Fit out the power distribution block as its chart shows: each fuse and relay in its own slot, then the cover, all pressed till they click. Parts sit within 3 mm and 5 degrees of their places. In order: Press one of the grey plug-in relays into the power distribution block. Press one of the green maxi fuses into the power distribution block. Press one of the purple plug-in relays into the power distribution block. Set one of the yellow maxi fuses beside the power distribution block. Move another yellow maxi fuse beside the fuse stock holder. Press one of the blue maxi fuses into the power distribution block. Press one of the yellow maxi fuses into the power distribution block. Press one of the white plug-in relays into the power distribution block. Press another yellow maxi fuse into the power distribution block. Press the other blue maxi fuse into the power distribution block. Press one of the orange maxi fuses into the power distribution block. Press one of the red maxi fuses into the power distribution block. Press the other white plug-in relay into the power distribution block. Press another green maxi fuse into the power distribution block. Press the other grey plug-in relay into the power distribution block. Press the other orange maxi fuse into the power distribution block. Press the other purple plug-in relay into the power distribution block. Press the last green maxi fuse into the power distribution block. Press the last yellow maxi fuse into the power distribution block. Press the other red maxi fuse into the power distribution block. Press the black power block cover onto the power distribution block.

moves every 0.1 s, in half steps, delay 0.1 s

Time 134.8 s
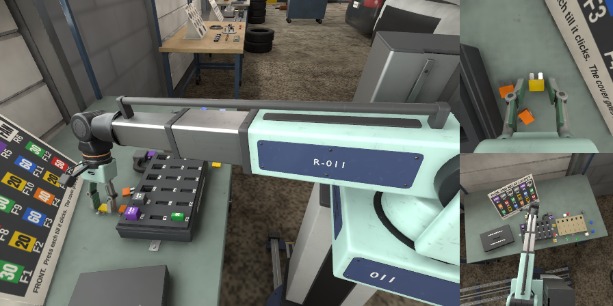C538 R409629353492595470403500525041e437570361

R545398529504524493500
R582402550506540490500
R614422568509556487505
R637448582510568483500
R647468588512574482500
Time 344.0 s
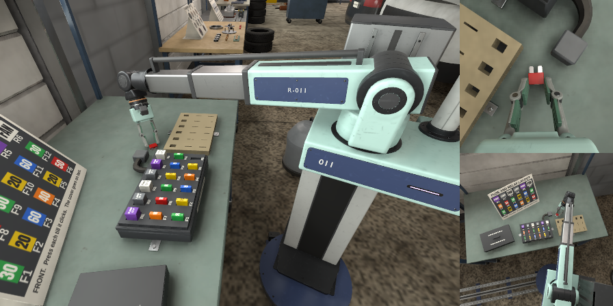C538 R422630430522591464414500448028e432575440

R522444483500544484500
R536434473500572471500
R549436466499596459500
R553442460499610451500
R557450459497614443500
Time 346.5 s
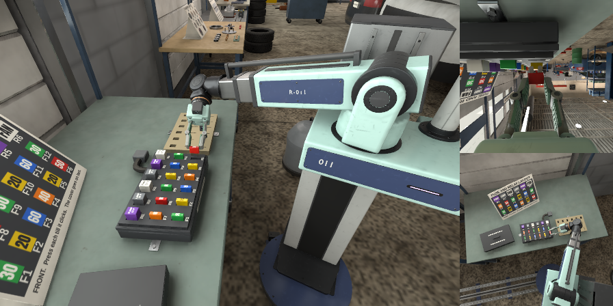C538 R470608395494542409600501494028e494578432

hold
R500502500500502500500
hold
hold
hold
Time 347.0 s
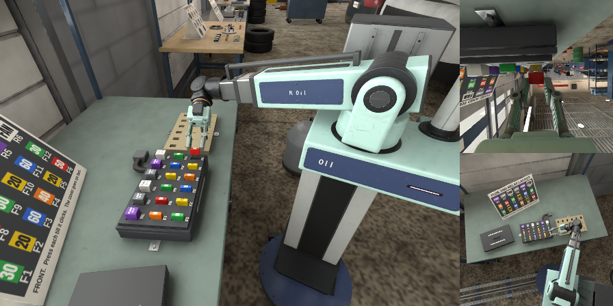C538 R470609395493542410600500492028e494579432

hold
R500504500500500500490
R499510502
R499518502
R499524502
R500526500
R500528500
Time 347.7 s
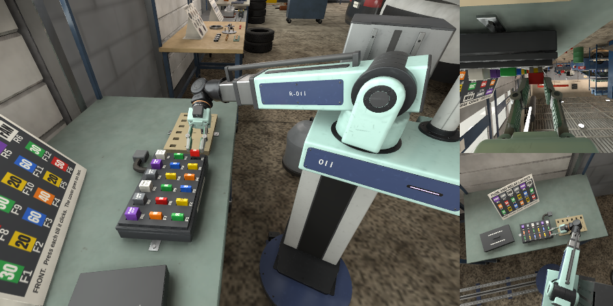C538 R470612395493542410600500492028e494582433

R499528498502500499500
R499532498506500498500
R499530498
R498528499508500498500
R498524499
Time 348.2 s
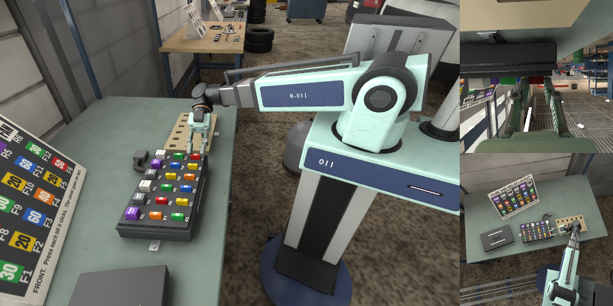C538 R471615395493542409600500493028e494584433

hold
hold
hold
R498510499504500499500
R498500501502500499512
R498498501
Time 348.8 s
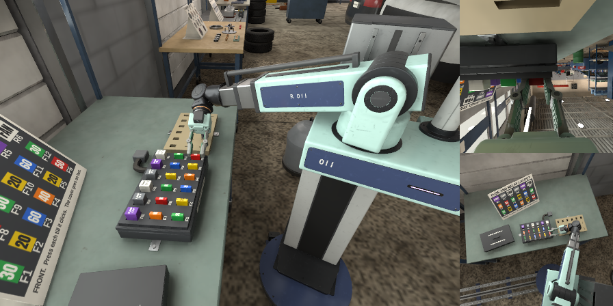C538 R470616395493542409600500493028e494585433

hold
hold
hold
hold
R500496500
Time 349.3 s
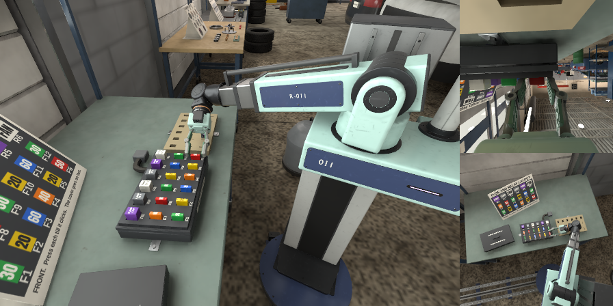C538 R470615395493542410600500493040e494584433

R500478500
R500456494502498499500
R494436472507494494500
R488430443513490486500
R476440399525484477500
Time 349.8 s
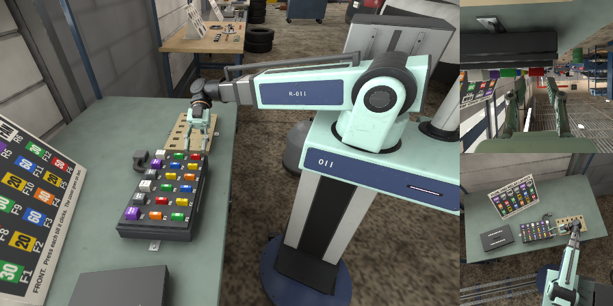C538 R470608393496544411600498494040e492575429

R468456362538478471492
R461472337546476471500
R460484324550476472500
R460490318552478477500
R459494316553482483500
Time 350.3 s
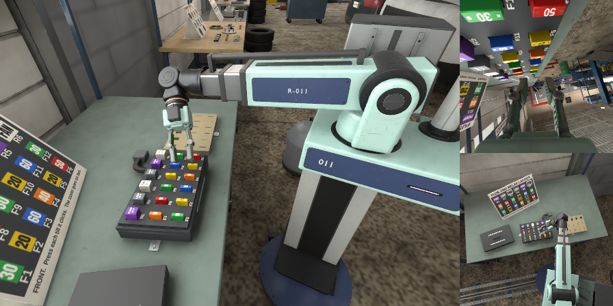C538 R463601364519566427597479506032e474559394

R461498314556484491500
R463500315555484497500
R463502313554486506500
R463502313551488511500
R465504313547488518500
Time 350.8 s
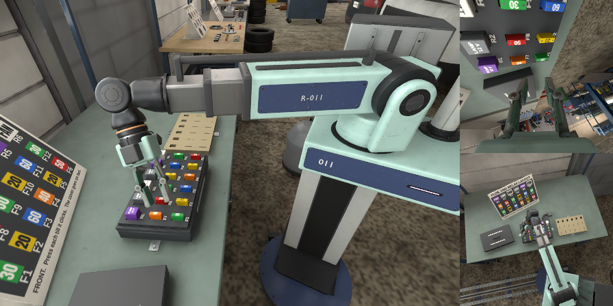C538 R455600327529587461596471508032e463550348

R465506315544490523500
R467508314541490528500
R468512318536492532500
R471520328529492536500
R474530345522494533500
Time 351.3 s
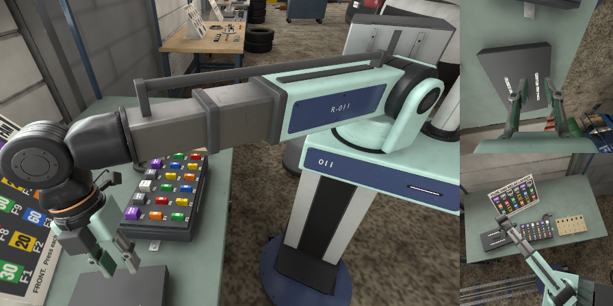C538 R448602289515598491599486508032e462547302

R481538387514494527500
R489540430
R495530466503498510500
R499518488501500504500
hold
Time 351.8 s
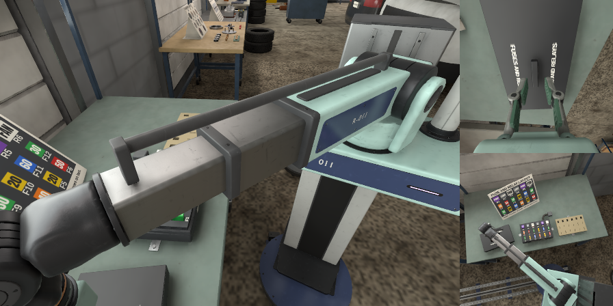C538 R445609271500600500599500510032e465552285

hold
hold
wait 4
R498518501
R496536501
R496548501
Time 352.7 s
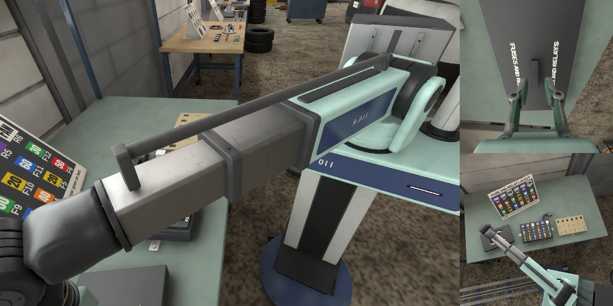C538 R445611271500600500599500510032e465554285

R498550501
R500542500
R500532500
R500522500
R500514500
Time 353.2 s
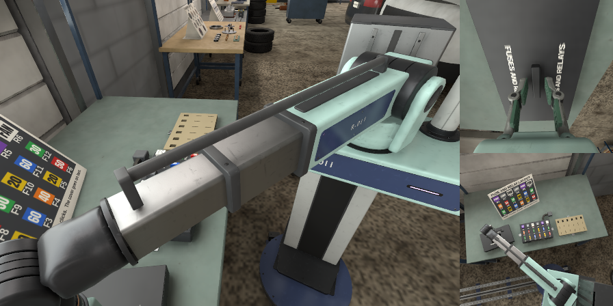C538 R445619271500600500599500510032e465561285

hold
hold
R500500500500502500468
hold
R500500500
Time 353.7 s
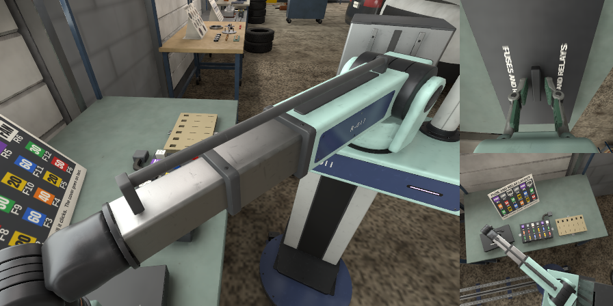C538 R445620271500600500600500509029e465562285

R500500500500500500500
hold
hold
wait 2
R501482502
R500460508
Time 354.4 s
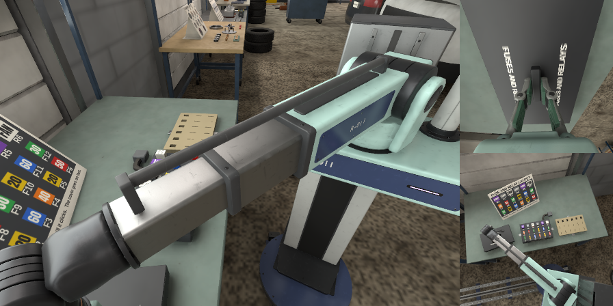C538 R445620271500600500600500509015e465561285

R503426526
R506404552500502500500
R508400589500506500500
R513408621500508500500
R515426643500508500500
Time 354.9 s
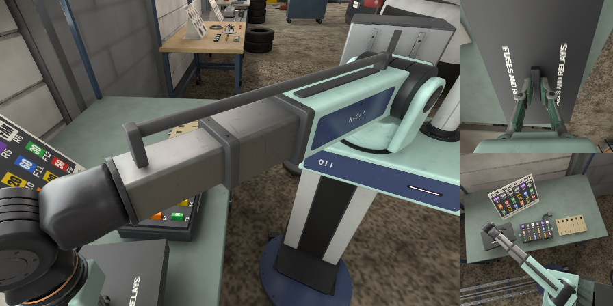C538 R446603283500600500600500507015e467547296

R516442655500508500500
R516456662502508499500
R517464666502508499500
R517472666502508499500
R517476667502508499500
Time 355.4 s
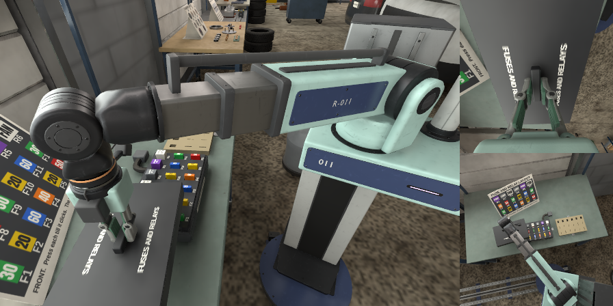C538 R449594315500600499600500502015e472539325

R517484667502510499500
R517490667502510501500
R517500667501510502500
R516512664500508500500
R514534639502506499500
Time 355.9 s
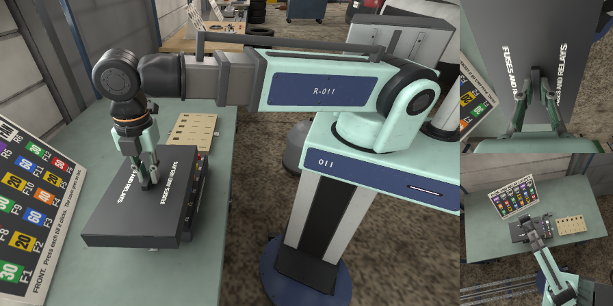C538 R452592349500600499600500495015e477538353

R511554607502506499500
R506562567
R503556534
R500538515
hold
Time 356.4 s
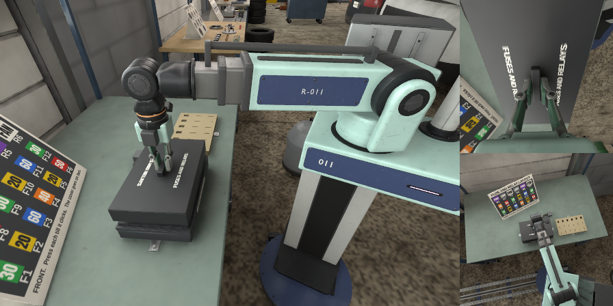C538 R454603363500600500600500493015e479547365

hold
hold
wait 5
R502504499
R502510499
R501516498
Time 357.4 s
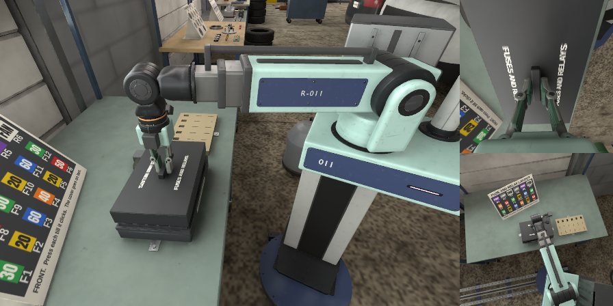C538 R454604364500600500600500493015e479548365

R499516498
R500516500
R500516500
R500518500
R500520500
